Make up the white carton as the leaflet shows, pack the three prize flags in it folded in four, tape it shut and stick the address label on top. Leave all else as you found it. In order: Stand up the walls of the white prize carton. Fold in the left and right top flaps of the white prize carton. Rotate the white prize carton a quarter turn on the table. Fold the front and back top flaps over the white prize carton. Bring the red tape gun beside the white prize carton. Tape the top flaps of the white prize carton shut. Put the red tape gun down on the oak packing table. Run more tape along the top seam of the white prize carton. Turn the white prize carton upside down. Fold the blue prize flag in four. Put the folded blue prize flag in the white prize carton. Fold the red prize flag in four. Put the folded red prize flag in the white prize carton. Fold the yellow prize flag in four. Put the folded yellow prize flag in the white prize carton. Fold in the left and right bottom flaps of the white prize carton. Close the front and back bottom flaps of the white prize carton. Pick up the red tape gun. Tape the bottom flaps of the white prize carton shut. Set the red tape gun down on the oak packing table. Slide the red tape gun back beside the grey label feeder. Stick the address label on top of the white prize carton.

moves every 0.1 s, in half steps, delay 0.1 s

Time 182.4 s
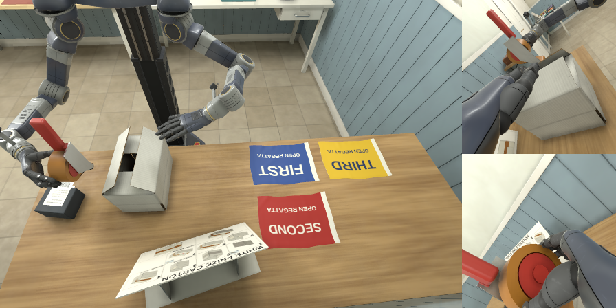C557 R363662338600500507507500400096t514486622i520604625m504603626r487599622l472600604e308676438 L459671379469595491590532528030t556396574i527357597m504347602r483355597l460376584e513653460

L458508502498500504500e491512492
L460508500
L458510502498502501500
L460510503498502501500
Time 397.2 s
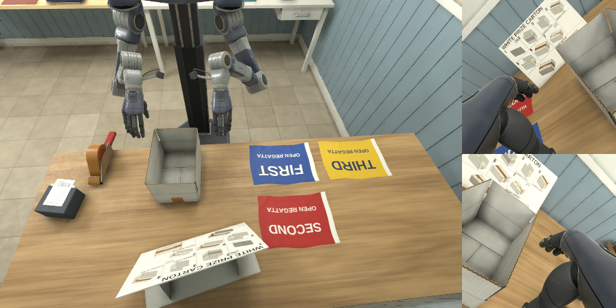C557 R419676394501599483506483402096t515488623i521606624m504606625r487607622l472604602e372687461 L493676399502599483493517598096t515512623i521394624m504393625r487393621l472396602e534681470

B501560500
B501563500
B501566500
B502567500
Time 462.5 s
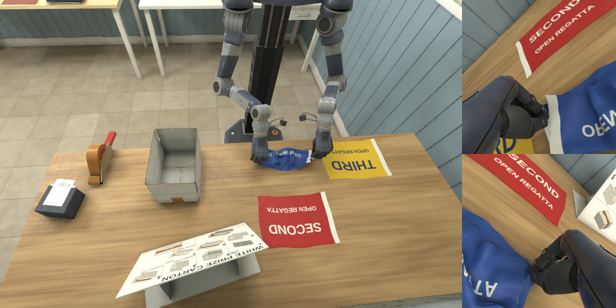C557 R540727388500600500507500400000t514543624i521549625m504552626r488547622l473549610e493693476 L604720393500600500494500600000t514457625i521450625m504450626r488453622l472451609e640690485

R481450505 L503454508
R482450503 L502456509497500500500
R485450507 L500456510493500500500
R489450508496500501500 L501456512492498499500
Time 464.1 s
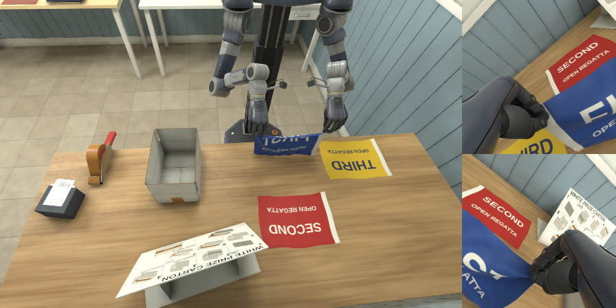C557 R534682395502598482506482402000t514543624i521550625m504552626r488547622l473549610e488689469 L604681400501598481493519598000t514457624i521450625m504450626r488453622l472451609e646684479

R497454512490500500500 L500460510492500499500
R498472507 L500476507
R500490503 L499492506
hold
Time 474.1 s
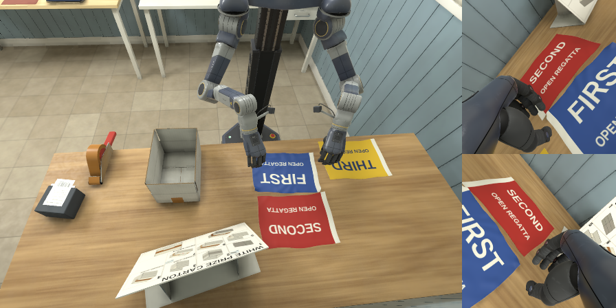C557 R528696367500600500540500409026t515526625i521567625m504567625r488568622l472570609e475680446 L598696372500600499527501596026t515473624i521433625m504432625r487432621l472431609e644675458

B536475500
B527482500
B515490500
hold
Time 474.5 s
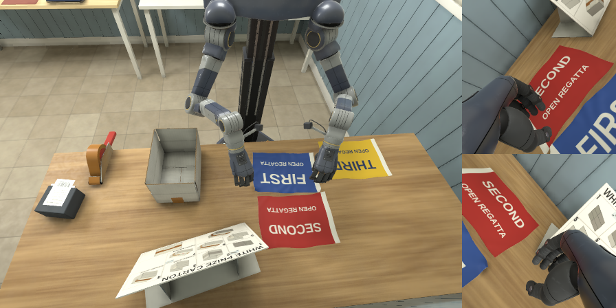C557 R516697348501600501540500409026t515526625i521567625m504567625r488568622l472570609e464681428 L587697353501600500528500596026t515473624i521433625m504432625r487432621l472431609e633676440

hold
hold
hold
hold
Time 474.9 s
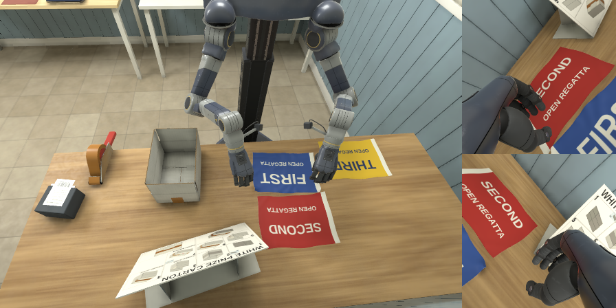C557 R517696349500600500540500409026t515526625i521567625m504567625r488568622l472570609e464681429 L588696355500600499527501596026t515473624i521433625m504432625r487432621l472431609e633676440

hold
hold
hold
hold
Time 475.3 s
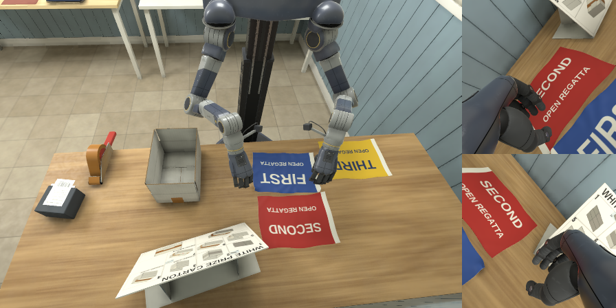C557 R516697348500600500540500409026t515526625i521567625m504567625r488568622l472570609e464681428 L587697353500600500528500596026t515473624i521433625m504432625r487432621l472431609e633676440

hold
R487482510498486497500t500494500i500506500m500506500r500506500l500506500
R476466518495472496500
R471458522495468496500
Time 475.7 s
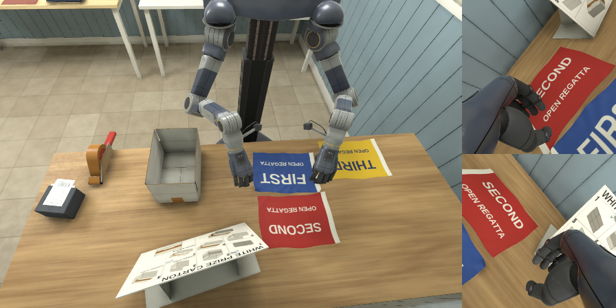C557 R516695349501600500544499410029t515525625i521568625m504569625r488569622l472571609e463681429 L587697354500600500527500596026t515473624i521433625m504432625r487432621l472431609e633676440

R471458522495468496500
R471460522495468496500
R470460520496468495500
R470462520496466495500
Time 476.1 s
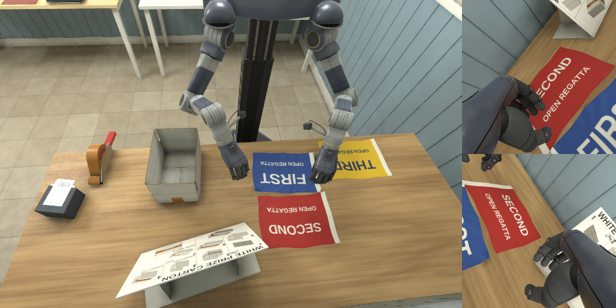C557 R509686353504600496565494424038t515520625i521573625m504573625r488574622l472576609e458679431 L587696354500600500528500596026t515473624i521433625m504432625r487432621l472431609e633676440

R469466521495466496500
R460476523498468497500
R450486523500468500500
R443494524501468502500
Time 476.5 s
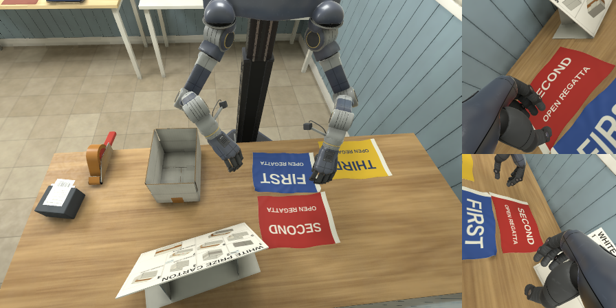C557 R502679358508599494582490444038t515520625i521573625m504573625r488574622l472576609e453676431 L587697354500600500528500596026t515473624i521433625m504432625r487432621l472431609e633676440

R440498523501468502500
R441500525501468502500e472480503
R441500525501468502500
R439500526501466502500e471474502
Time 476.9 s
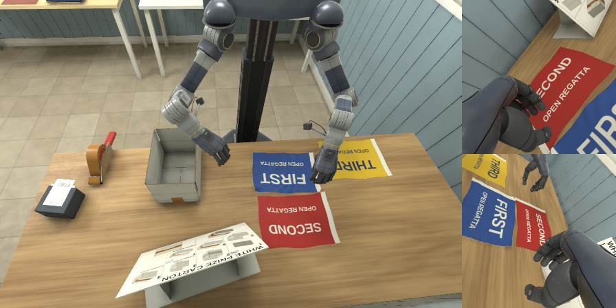C557 R489679363509600496594491466038t515520625i521573625m504573625r488574622l472576609e447673432 L587696354500600500528500596026t515473624i521433625m504432625r487432621l472431609e633676440

R438500525501466502500e460464503
R441502525501468502500e452456506
R445506524501470504500e456454508
R461526518500476507500e466462511
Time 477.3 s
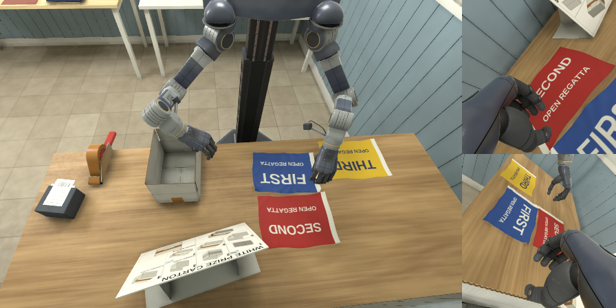C557 R475679368508600499599492491038t515520625i521573625m504573625r488574622l472576609e439666434 L587697354500600500527500596026t515473624i521433625m504432625r487432621l472431609e633676440

R476548511500482507500e474476512
R489564506499488508500e490498510
R500566503499494508500e505514506
R502542503500498507500
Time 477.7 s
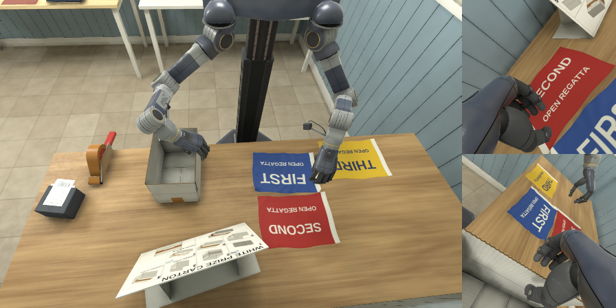C557 R469689371503600500600497506038t515520625i521573625m504573625r488574622l472576609e433661437 L587697354500600500527500596026t515473624i521433625m504432625r487432621l472431609e633676440

hold
R502500503
Rt500506500i500496500m500496500r500495500l500495500
Rt500507500l500494500
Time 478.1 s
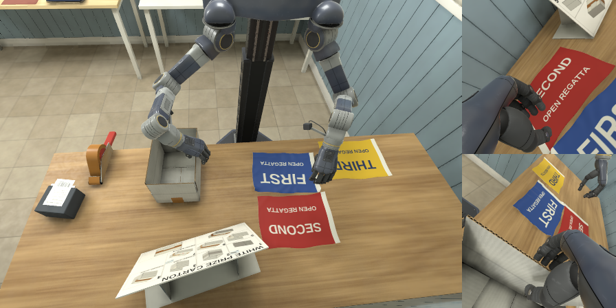C557 R469695371500600500600500507038t515520625i521573625m504573625r488574622l472576609e434663438 L587696354500600500528500596026t515473624i521433625m504432625r487432621l472431609e633676440

Rt500507500i500496500m500495500r500495500l500494500
Rt500506500i500496500m500495500r500495500l500495500
Rt500505500i500496500m500496500r500495500l500495500
Rt500505500i500496500m500495500r500494500l500495500
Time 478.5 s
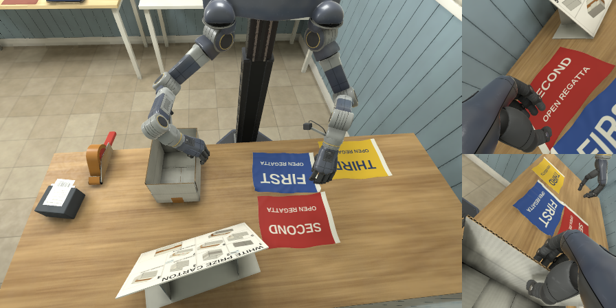C557 R469695371500600500600500507025t515528625i521568625m504567625r488567622l472569609e434663438 L587696354500600500528500596026t515473624i521433625m504432625r487432621l472431609e633676440

Rt500505500i500496500m500495500r500494500l500495500
Rt500505500i500496500m500495500r500494500l500495500
Rt500505500i500495500m500495500r500494500l501495500
Rt500505500i500495500m500495500r500494500l501495500
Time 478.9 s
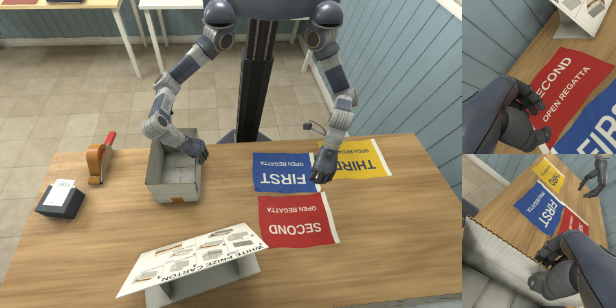C557 R469695371500600500600500507013t515534625i521563625m504561625r488560622l472562609e434663438 L587696354500600500528500596026t515473624i521433625m504432625r487432621l472431609e633676440

Rt500505500i500495500m500495500r500494500l500495500
Rt500505500i500495500m500495500r500495500l500496500
Rt500502499i500495500m500495500r500499499l500496500
Ri500495500m500499500
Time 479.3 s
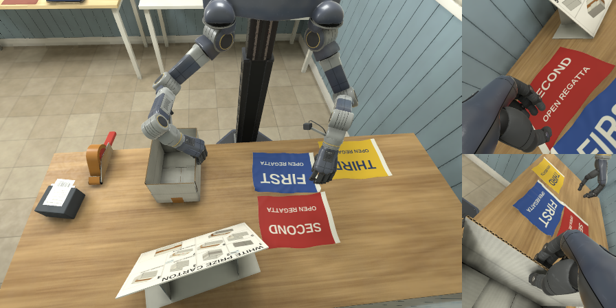C557 R469695371500600500600500507002t515539625i521556626m504555626r487554623l472555609e434663438 L587696354500600500528500596026t515473624i521433625m504432625r487432621l472431609e633676440

Rt500504499i500498500r500498499l500496500
Rt501516495i499495497m500497498
Rt503527489i499489495m500493497r500497499
R500498500500502500500t504534484i499485493m500491496r501495498l501498499
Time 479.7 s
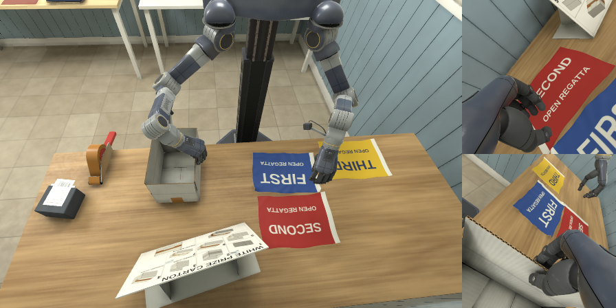C557 R469695371500600500600500507000t515540625i521554625m504554625r487554622l472552609e434663438 L587696354500600500528500596026t515473624i521433625m504432625r487432621l472431609e633676440

R502498493500512500500t504531485l501498499
R505498486500524500500i497483492
R505498484499530498500t503531484
R505498484499530498500
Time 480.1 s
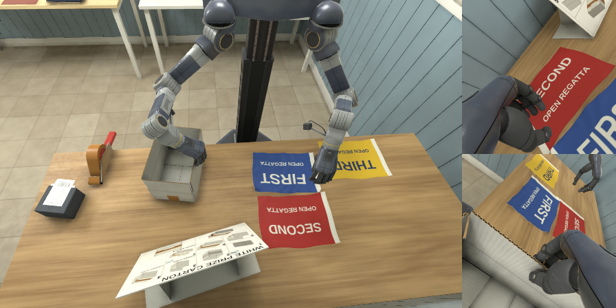C557 R469695369500600500600500497000t516541625i522554625m503553625r488552621l473551609e434664438 L587696354500600500528500596026t515473624i521433625m504432625r487432621l472431609e633676440

R502498483500528500500
R501498484500528500500t504530485i503481492m502492496r500499500
R498498484498530501500
R498498484498530501500
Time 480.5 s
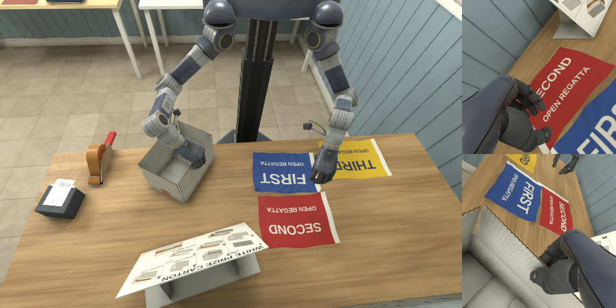C557 R469695365500600501597500475000t515542624i517555625m504553625r488551621l473550608e435666440 L587696354500600500528500596026t515473624i521433625m504432625r487432621l472431609e633676440

R498498484500528500500e498502507
R496498485500528500500t502530485r500498499e498500507
R495498486500530500500
R495498486498530501500
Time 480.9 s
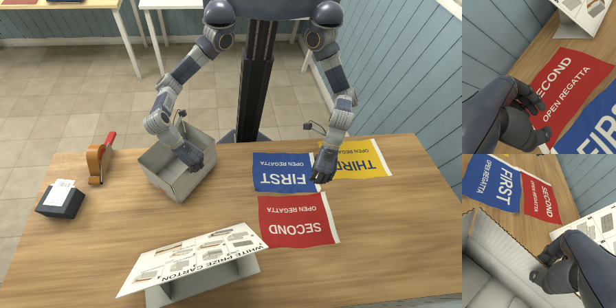C557 R468695361500600500589500454000t516542624i519555626m505553625r488551622l473550608e435667442 L587696354500600500528500596026t515473624i521433625m504432625r487432621l472431609e633675440

R493498488498528501500
R492498489500528500500
R492498489500528500500
R490498490500528500500t501529485m500491495
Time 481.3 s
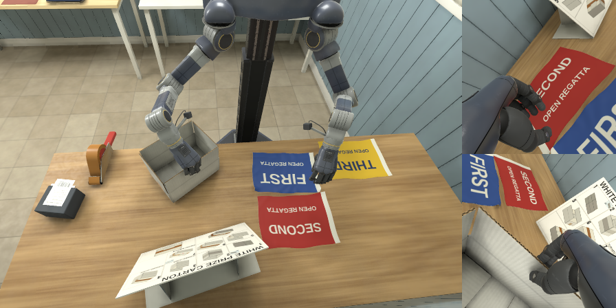C557 R466695357500600500575500433000t516542624i519555626m505553625r487551621l473550608e436669444 L587696354500600500528500596026t515473624i521433625m504432625r487432621l472431609e633675440

R487498490500530500500
R487498490498530501500
R487498493498528501500e498502507
R488498494500528500500e496500505
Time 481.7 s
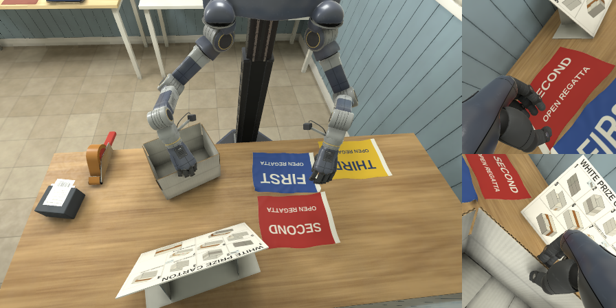C557 R464695354500600500560500420000t516542624i519555625m505553625r487551621l473550608e436671445 L587696354500600500528500596026t515473624i521433625m504432625r487432621l472431609e633675440

R486498495500530500500
R486498495500530500500
R485498497500528500500
R483498498498528501500
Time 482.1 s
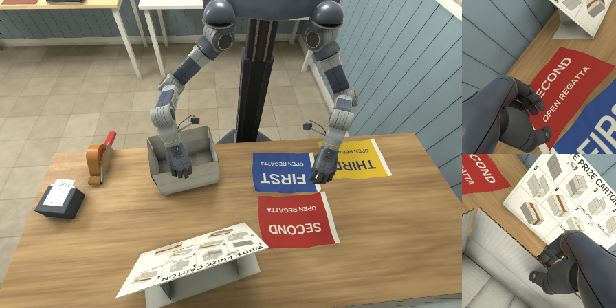C557 R460695353501600500540500409000t516542624i519555625m505553625r487551621l473550608e436671447 L587696354500600500528500596026t515473624i521433625m504432625r487432621l472431609e633676440

R483498501498528501500t500529485i500481491r500499500
R483498501501528502500
R483498501501530502500i498482491
R486498501500528500500t498531485i495486494r501498499
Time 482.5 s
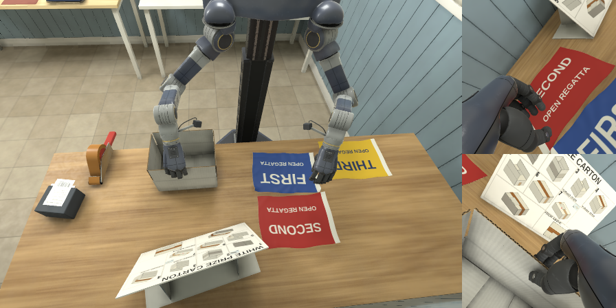C557 R456695352500600500520500402000t517541625i525554625m505553625r487552622l473550608e437673448 L587696354500600500528500596026t515473624i521433625m504432625r487432621l472431609e633676440

R492498503500516500500i493489495m500493496r501497499l501499500
R498498504
R500498503i496484493m500492496l502499500
Rt501529485i498482491m500491495
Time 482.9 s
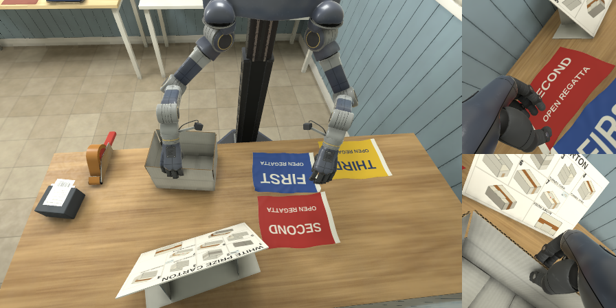C557 R454695352500600500507500400000t515542624i522555626m505554625r487552622l473551609e437674448 L587696354500600500528500596026t515473624i521433625m504432625r487432621l472431609e633676440

Rt500523490i499486494m500493497r500497499 L500500503500502500500t500503500i500497500m500498500r500497500l500497500
Rt500508497i499495498m500498499r500499500l499500500 L497502502500510500500
R501492502t500499500i499501500m500501500r500501500l499501500e493492498 L494506502500518500500
R501460504494500499500t500498500i499503500m501503500r500503500l499503500e488484497 L492506503500520500500
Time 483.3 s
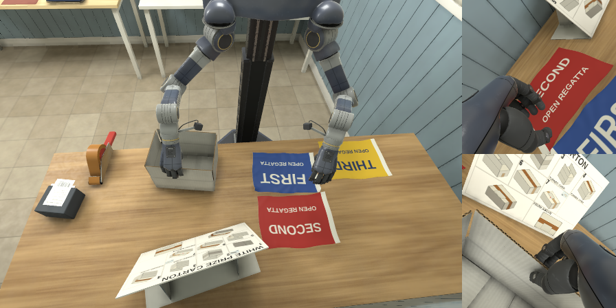C557 R454695352500600500507500400000t515540625i522555625m504554625r487552623l473550609e437673448 L587697354500600500533500595030t515476624i521430625m504431625r487430622l472428609e633675440

R504426505489500498500t500498500i500504500m501504500r500504500l500504500e485480494 L492506503500520500500
R514418509489496498500t500497499i500504500m500504500r500505500l500505500e486480491 L492506503498522501500
R528428517490492500500t500488500i500510500m500511500r500514500l500515500e488482491 L492508503498522501500
R551454524494482499500t500485500i500511500m499512500r501511499 L494508502500520500500
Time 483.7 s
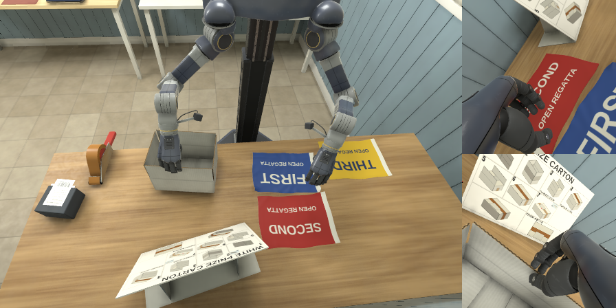C557 R455682353501600494508494400006t515538625i522560625m505558625r487556622l473554609e434670447 L585699354500600500546500589031t515476624i521430625m504431625r487429622l472428609e634675440

R570480532499472498500t500489500r500509499l500510500 L491506502500522500500
R579496535500470500500i500503500r500505499l500507500 L491508502500522500500
R581500537500470500500l500505500 L492508503500520500500
R581498537500470500500r500502500e507504492 L492506503501520502500
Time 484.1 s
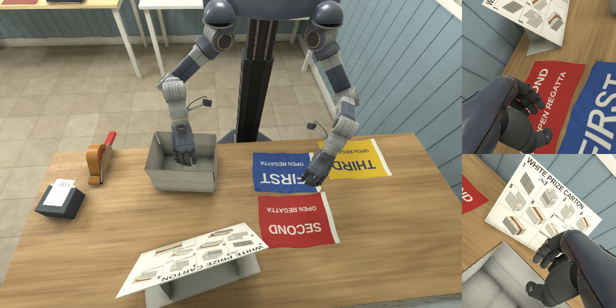C557 R469676359502600491525491404031t515525624i522570626m504570625r488569621l473569609e435670447 L583701354501600500560500580031t515476624i521430625m504431625r487429622l472428609e634674439

R581498537500470500500e504500489 L490506503501522502500
R581500537502470499500e509502486 L490508503500522500500
R581500537502470499500e512502483 L492508503498522501500
R579500535500470500500 L492508503498522501500
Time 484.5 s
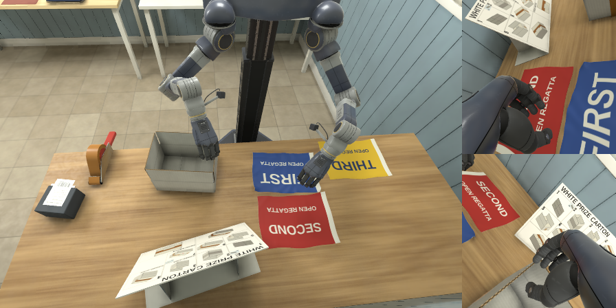C557 R487676366504600492547491412031t515524624i522570625m504570625r487570621l473572609e437672445 L581703354500600500572500569031t515476624i521430625m504431625r487429622l472428609e633673437

R581500537500470500500 L492508503500520500500
R581500537500470500500 L492506503500520500500
R579502535500470500500 L491506502500522500500
R579510535500470500500e518500474 L491508502500522500500
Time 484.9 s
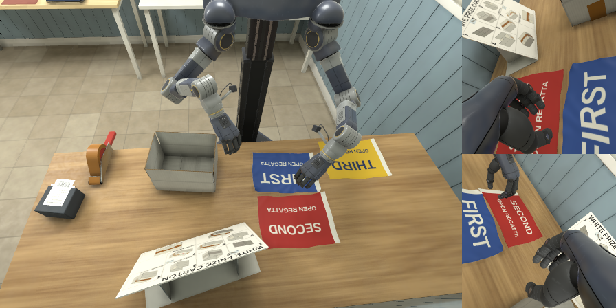C557 R505676374505600493566492425031t515524624i522570625m504570625r487570621l473572609e440672440 L579704354500600500583500556031t515476624i521430625m504431625r487429622l472428609e632672435

R578522533500472500500e520502477 L491508502500520500500
R574532531501472502500 L492506503500520500500
R570538529501474502500 L491506504500522500500
R569542528501474502500 L490508503500522500500
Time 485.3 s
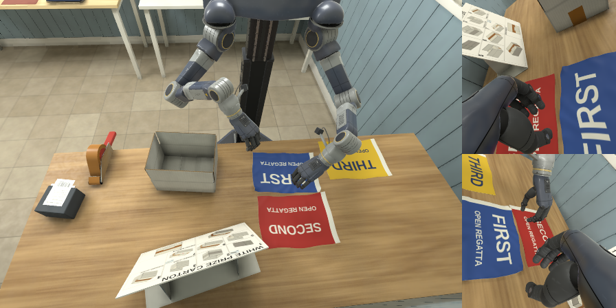C557 R523681381505600495581493442031t515524624i522570625m504570625r487570621l473572609e445673435 L577706354500600500591500542031t515476624i521430625m504431625r487429622l472428609e631670432

R572542528501474502500 L491508502500520500500
R572542528501474502500 L491506502500520500500
R570542529500474503500e532502476 L492506503500522500500
R570542529500474503500e532500473 L491508504500522500500
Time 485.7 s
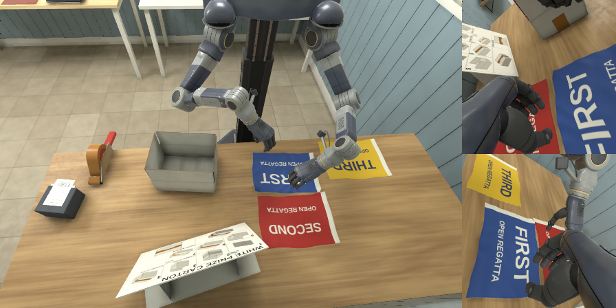C557 R539691387504600498591495460031t515524624i522570625m504570625r487570621l473572609e452675431 L575708354500600500597500526031t515476624i521430625m504431625r487429622l472428609e628668428

R569542528501474502500 L492508503500520500500
R570542529501474502500 L492510503500520500500
R572542528501474502500 L491514502500520500500
R570544529501474502500 L492524503500516500500
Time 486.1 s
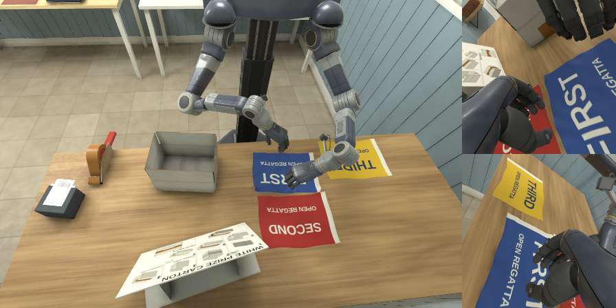C557 R555700393502600499598498479031t515524624i522570625m504570625r487570621l473572609e461676425 L573711354500600500600500510031t515476624i521430625m504431625r487429622l472428609e626667425

R566546527500476503500 L495534504500510500500
R555556523500480503500 L497542502e489502496
R539568518500486500500 L497546502
R520580510e514518515 L500548503
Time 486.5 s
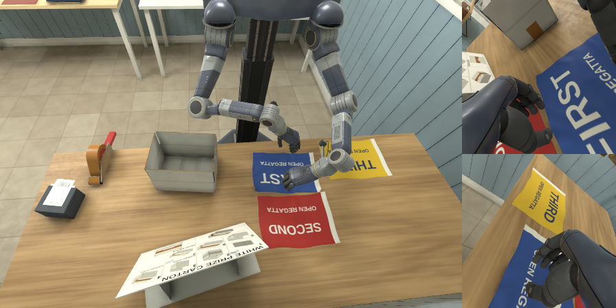C557 R569712398499600500600501498031t515524624i522570625m504570625r487570621l473572609e472676420 L572718355500600501600500501031t515476624i521430625m504431625r487429622l472428609e623667423

R504578505499498498500 L500544503
R498546501 L498526501
R498514501
R498500501
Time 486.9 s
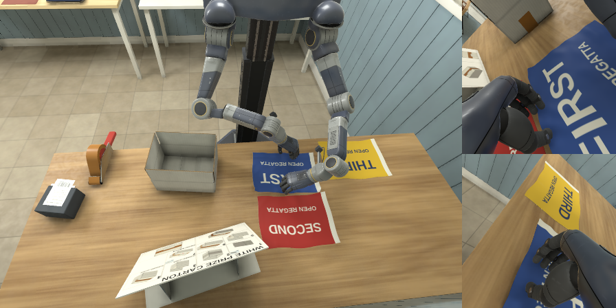C557 R572727399500600500600500501031t515524624i522570625m504570625r487570621l473572609e474680423 L572727355500600501600500501031t515476624i521430625m504431625r487429622l472428609e620669424

hold
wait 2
R498498501
R497498502 L497498502
hold
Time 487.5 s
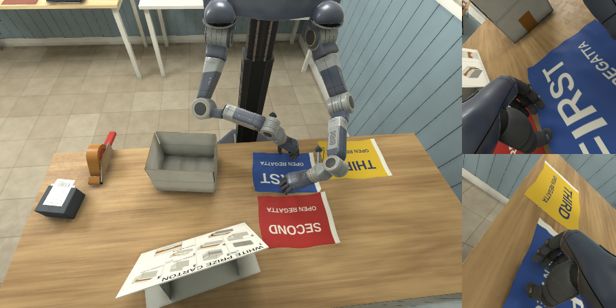C557 R572727399500600500600500501031t515524624i522570625m504570625r487570621l473572609e474680424 L572727355500600500600500501031t515476624i521430625m504431625r487429622l472428609e620669424

R498498501 L498498501
hold
hold
R500510503 L500508503
R500520503 L500520503
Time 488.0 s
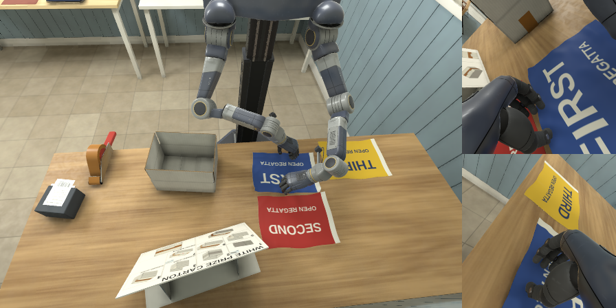C557 R572727399500600500600500501031t515524624i522570625m504570625r487570621l473572609e473680424 L572727354500600500600500501031t515476624i521430625m504431625r487429622l472428609e620669424

R500524503 L500524503
R498522501 L500522503
R498514501 L500514503
hold
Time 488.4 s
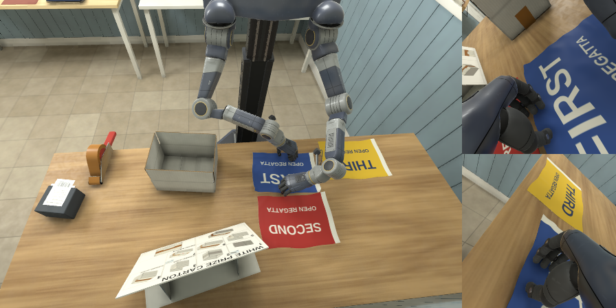C557 R572732399500600500600500501031t515524624i522570625m504570625r487570621l473572609e474681425 L572732354500600501600500501031t515476624i521430625m504431625r487429622l472428609e618670424

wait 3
R500500503 L500500503
R500502503 L500502503
L500504503
R498500501t500505500i499495500m500495500r500495500l500495500 Lt500495500i500504500m500504500r500505500l500505500
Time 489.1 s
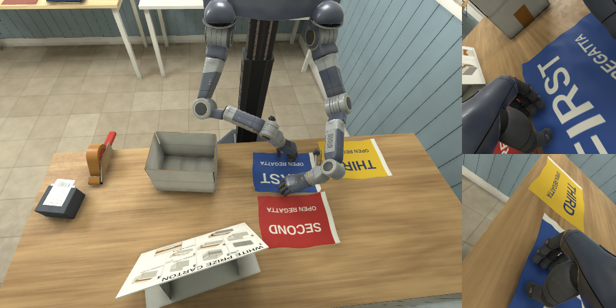C557 R572733399500600500600500501031t515524624i522570625m504570625r487570621l473572609e474682425 L572733354500600500600500501031t515476624i521430625m504431625r487429622l472428609e618670424

hold
Rt500505500i500494500m500495500l500495500 L500504503500502500500t500495500r500505500l500505500
R498502501t500505500i500494500m500495500r500495500l500495500 Lt500495500i500504500m500504500r500505500l500506500
Ri500494500m500495500l500495500 Lr500505500l500506500
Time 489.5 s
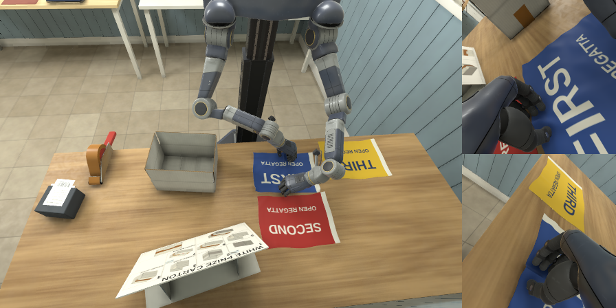C557 R572733399500600500600500501022t515528624i521565626m504565625r488566621l473567609e474682426 L572733354500600500600500501024t515473624i521434625m504434625r487434622l472433610e618670424

Rt500504500i500494500m500495500r500495500l500495500 Lt500495500i500504500m500504500r500505500l500506500
Rt500505500i500494500m500495500r500495500l500495500 L498502501t501495500i500504500m500504500r500505500l500506500
Rt500505500i500494500m500495500r500495500l500495500 Lt501495500i500504501m500504501r500505500l500506500
R498500501t500505500i500493500m500495500r500495500l500495500 Lt500494500i500504501m500504501r500505500l501506500
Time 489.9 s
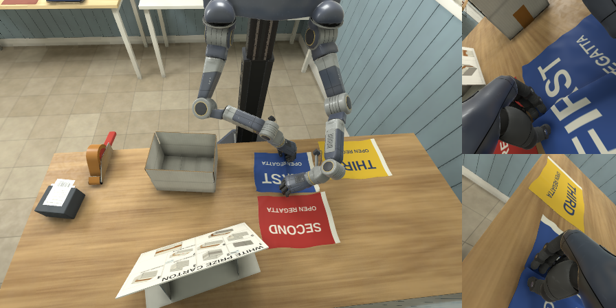C557 R572733399500600500600500501010t515533625i521558626m504559625r487560621l472561609e474682426 L572733354500600500600500501016t515469625i521438625m504439625r487441622l472440610e618670423

Rt500505500i500493499m500495500r500495500l500495500 Lt500495500i500505500m500505500r500505500l501506500
Rt500505500i500492498m500495500r500495500l500495500 Lt500494500i500507500m500506500r500505500l500506500
Rt500506500m500494500r500495500l500495500 Lt500494500i500507500m500506500r500505500l500505499
Rm500493499r500495500l500495500 Lt500494500i500507499m500505500r500506500
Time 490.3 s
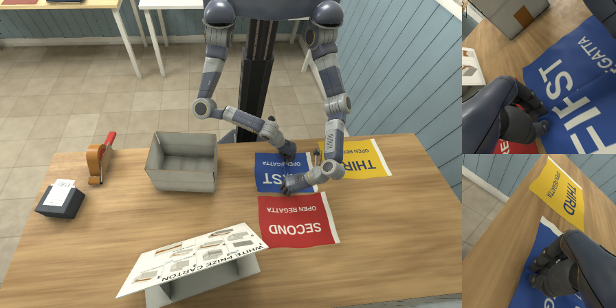C557 R571733399500600500600500501000t515537625i521552626m504553626r487554622l472554609e474682426 L571733354500600500600500501004t515463625i521443626m504445625r487447622l472448610e617670423

Rt500507498m500497498r500495500 Lt500493500i500508498m500506500
Rt501513496i499491497m501496497 Lm500506499
Rt502519493i498488495m501494496l501499500 L502504503t501490496i499508497m500503498
Rt502520493i498487495 Lt501481494i498512496m501507497
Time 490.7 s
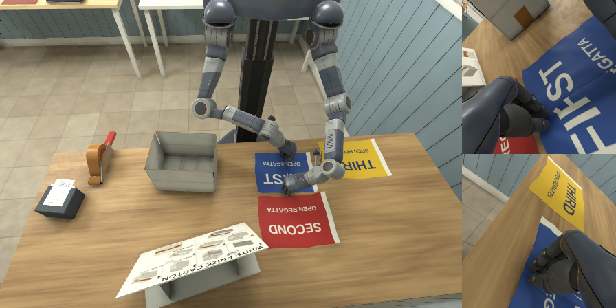C557 R571733399500600500600500501000t515538626i522552626m504552626r487548622l472550609e474682425 L571733354500600500600500500000t515462627i522447626m504449627r487453622l472451609e617670423

L502504503t502477492i498514495m501508497
hold
hold
hold
